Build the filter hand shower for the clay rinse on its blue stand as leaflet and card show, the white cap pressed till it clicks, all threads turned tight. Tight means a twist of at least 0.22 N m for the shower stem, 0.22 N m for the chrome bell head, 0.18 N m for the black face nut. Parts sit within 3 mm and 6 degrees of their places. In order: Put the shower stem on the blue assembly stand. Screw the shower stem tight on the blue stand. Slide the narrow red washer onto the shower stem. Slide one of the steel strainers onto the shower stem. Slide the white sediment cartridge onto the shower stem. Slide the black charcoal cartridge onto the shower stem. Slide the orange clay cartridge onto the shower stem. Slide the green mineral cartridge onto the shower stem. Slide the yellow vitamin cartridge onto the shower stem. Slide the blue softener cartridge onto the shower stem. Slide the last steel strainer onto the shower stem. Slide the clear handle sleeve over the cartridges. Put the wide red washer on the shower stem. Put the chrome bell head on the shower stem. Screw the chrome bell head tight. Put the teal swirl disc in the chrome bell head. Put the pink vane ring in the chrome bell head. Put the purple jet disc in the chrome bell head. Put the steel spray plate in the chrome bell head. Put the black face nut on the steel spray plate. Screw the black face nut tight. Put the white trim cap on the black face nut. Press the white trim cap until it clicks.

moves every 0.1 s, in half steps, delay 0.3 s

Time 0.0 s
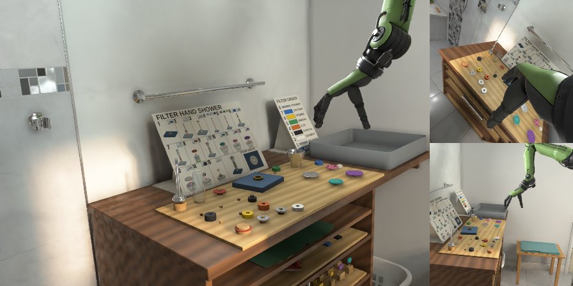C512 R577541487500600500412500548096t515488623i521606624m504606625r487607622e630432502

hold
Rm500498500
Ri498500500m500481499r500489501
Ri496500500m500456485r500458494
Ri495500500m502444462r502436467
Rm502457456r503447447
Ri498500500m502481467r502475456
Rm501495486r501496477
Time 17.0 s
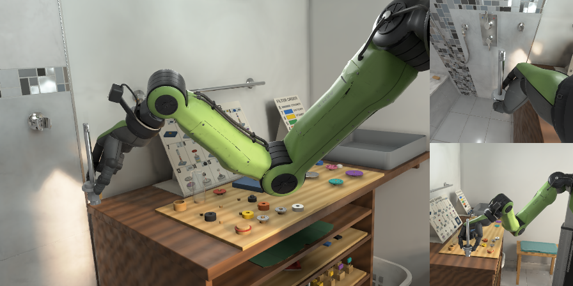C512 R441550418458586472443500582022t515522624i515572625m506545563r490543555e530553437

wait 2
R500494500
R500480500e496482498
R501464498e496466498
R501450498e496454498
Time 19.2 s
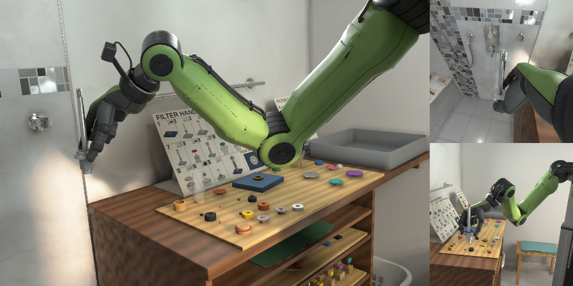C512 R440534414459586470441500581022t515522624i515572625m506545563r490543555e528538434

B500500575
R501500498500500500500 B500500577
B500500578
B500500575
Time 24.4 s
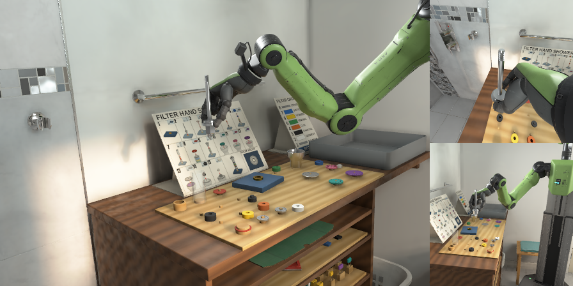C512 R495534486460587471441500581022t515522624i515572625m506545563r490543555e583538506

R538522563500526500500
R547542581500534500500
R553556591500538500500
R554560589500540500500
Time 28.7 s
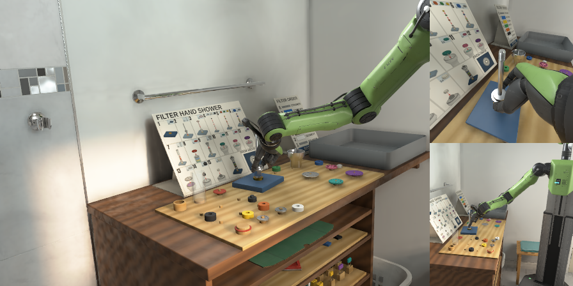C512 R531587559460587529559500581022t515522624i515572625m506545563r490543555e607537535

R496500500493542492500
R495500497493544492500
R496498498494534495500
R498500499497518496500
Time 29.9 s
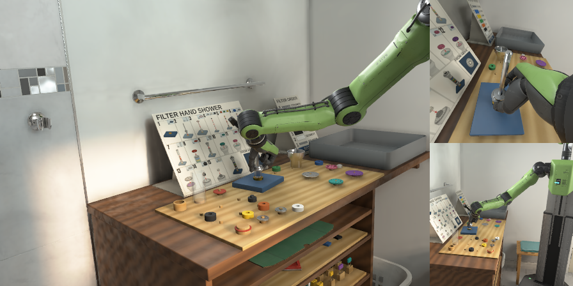C512 R531587559476591535583500555022t515522624i516572625m506545563r490543555e593536526

R505502504509454509500t500496500i501504500
R506502505513428515500t500493500i500506500m500499505r500498504
R509502504514414520500t500495500i499504500m500499506r500497506
R509502504512412521500m500500506r500498508
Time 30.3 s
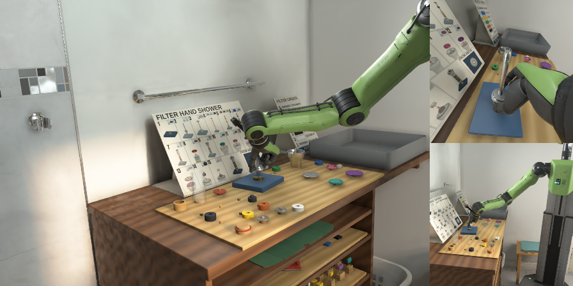C512 R530587559471589534576500564026t515519624i516575625m506545563r490543555e596536528

R505502504506416519500i499500500m500500506
R502502505503420513500m500500506r500500505
R499502506499422502500
R497500505500422491500
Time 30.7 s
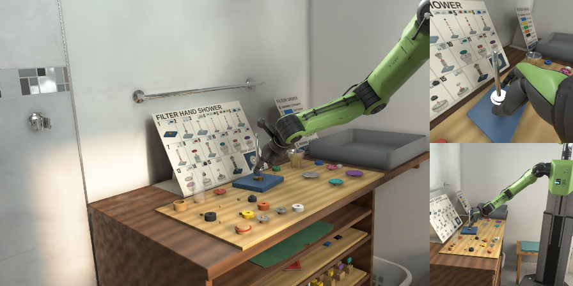C512 R531587560443581516527499596034t515513624i516580625m506544569r490541562e617532545

R496498507505420480500
R494498504509422473500
R493500501513432473500
R494498499513446478500
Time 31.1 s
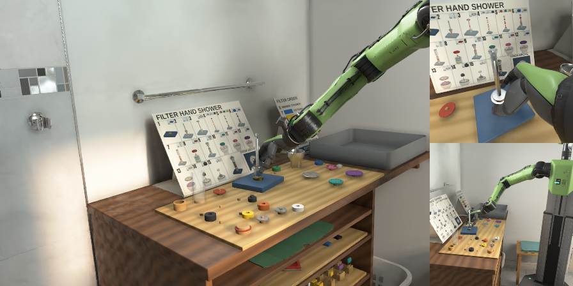C512 R531587560442580488478499597034t515513624i515579625m506544574r490541566e622508561

R498498499509470487500
R500498500
R500500500500498500500
R500498500500500500500
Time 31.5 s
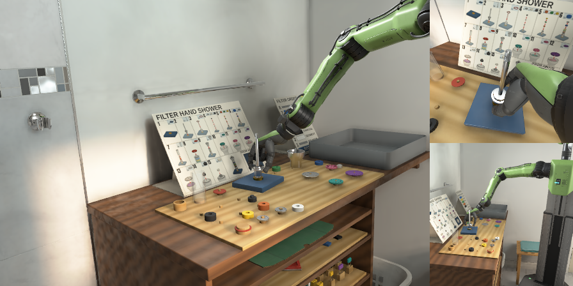C512 R531587560470591472432500573034t515513624i515579625m506544574r490541566e612490563

hold
R500500500
hold
hold
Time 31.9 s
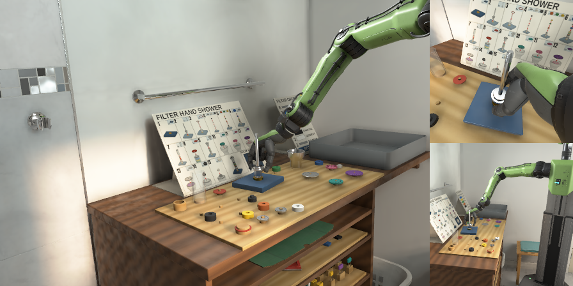C512 R531587560471592472430500572034t515513624i515579625m506544574r490541566e610488563

Rt501504500i500496500
Rt501505500i500495500
Rt500505500i500495500
Rt500504500i500495500
Rt500504500i500495500
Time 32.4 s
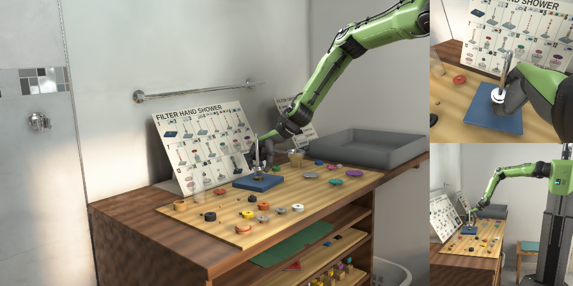C512 R531587560471592472431500572033t515514624i515579625m506544574r490541566e610488563

Rt500504500i500498500
Rt500504500i500501500
Rt500509498i501490498m500500499r500500499
Rt501519496i502479495m500500497r500500497
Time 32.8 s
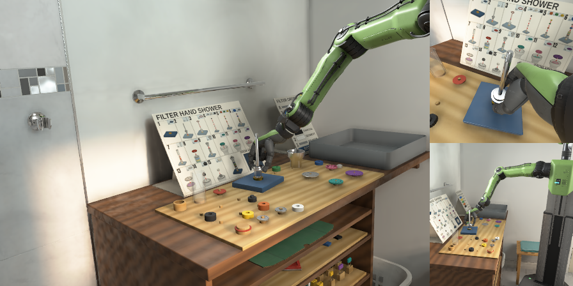C512 R531587560471592472431500572025t515519624i515574625m506544574r490541566e610488563

Rt503527492i504470491
Rt502527492m500500497r500500497
R500500500498508504500t502528491i504471490m500500497r500500497
R503500499494520508500m500500497
R505500498489546519500m500500497r500500497
R508502497484570528500
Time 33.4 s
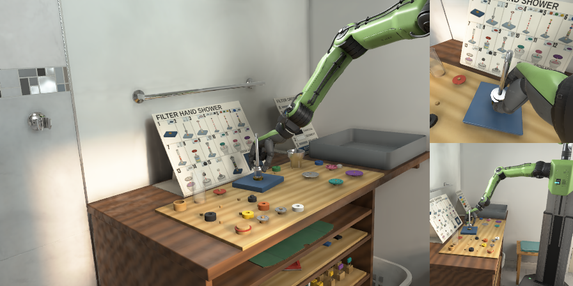C512 R531587560471592472431500572021t515521624i516572625m506544571r490541563e610488563

R509502495488580530500t504529492i504472491m500500497r500501497
R505502494494582522500
R502500492498580513500
R497498492499580502500m500500497r500501498
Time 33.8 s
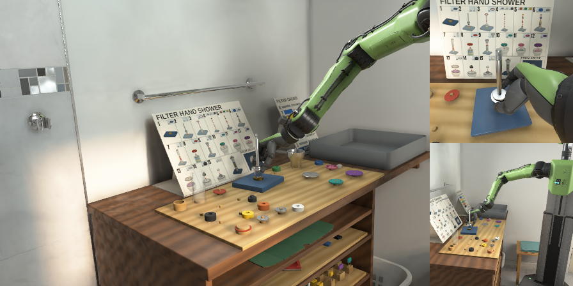C512 R531587560449583479462500593021t514521624i515571625m506544567r490541559e617498563

R495498493498582490500
R494496495494584481500
R491496496489586477500
R490496497486586478500
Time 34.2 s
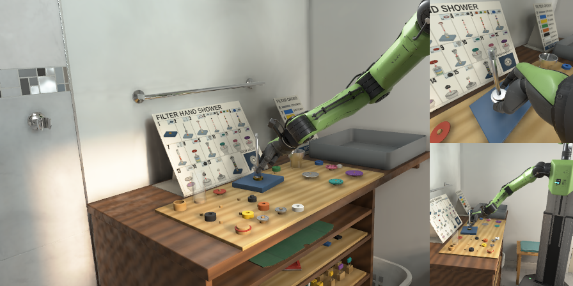C512 R531587559441580512519500598021t514521624i515571625m506544564r490542557e623524552

R492496498486576484500
R496498500489560490500
R499498502495534496500
hold
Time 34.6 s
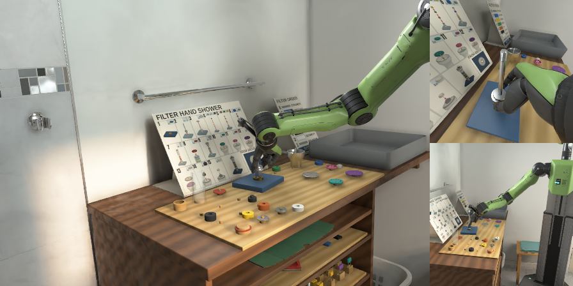C512 R531587559464588532567501574021t514522624i515572625m506544563r490542556e603537532

R501498503
hold
Rt503521495i502478494m500501500r500501500
Rt501507499i501492499r500501500
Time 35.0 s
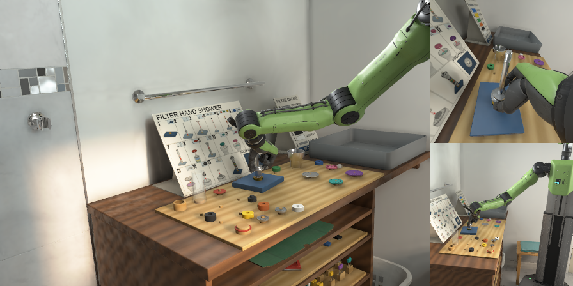C512 R531587559478591535585500553021t514522624i515572626m506544563r490542556e592535525

R500500500500498500500t500499500i500501500m500499500r500499500
R500500500502490501500t500498500i501502500m500499500r500499500
R502500501504480502500t500497500i500503500
R505502504507456508500t500496500i500503500
R508502506514430513500t500493500i500507500m500500505r500499504
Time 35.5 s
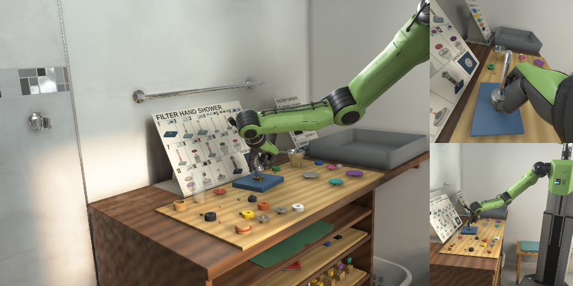C512 R531587559478591535584500554023t514521625i515573626m506545563r490543556e592535525

R511502505515418519500i500505500m500500508r500498506
R509502504512416521500t501497500i500502500m500500509r500499508
R505504504508420520500m500500506
R502502505504422515500m500500504r500500504
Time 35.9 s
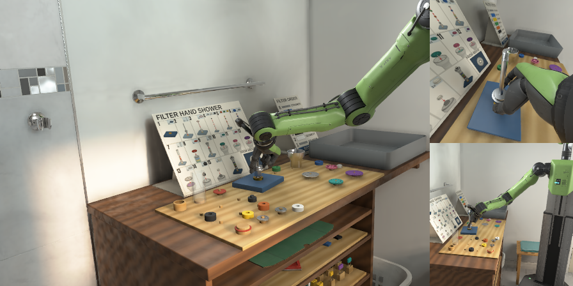C512 R531587559463587531564500576029t514517625i515578626m506544564r490542557e604537533

R499502506501424507500
R499502506500426496500
R499500506503426486500
R496498505506422478500
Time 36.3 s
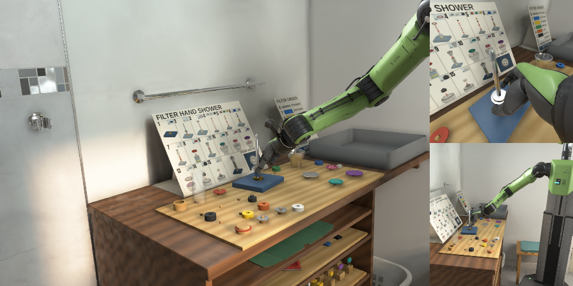C512 R531587560439579508512499599033t515514625i515580626m506543573r490541565e622524552

R492498503512422470500
R493498501517424470500
R493498501519432476500
R496496500514446485500
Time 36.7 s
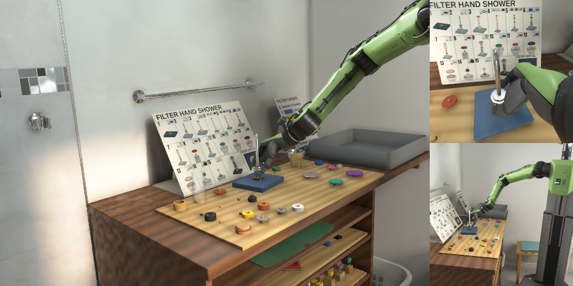C512 R531587560450584478458499591033t515514625i515580626m506543574r490540566e619500563

R497496501508470493500
hold
hold
R498500499500500500500
